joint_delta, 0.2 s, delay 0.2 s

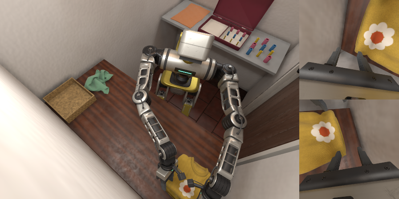R joints 84 -5 -73 41 61 -65 -22, 666 56 969, 49 23 -84, 82 -43 37, 50. L joints 89 14 -83 28 -95 64 -99, 723 197 969, 46 -13 -88, -81 35 -47, 50. Torso joints 388. Base. Camera 731 -43 1811, -49 -12 -86, -29 96 3

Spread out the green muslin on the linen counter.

R520604501706562371585508 L540586480690496614615505 T499 B500500500
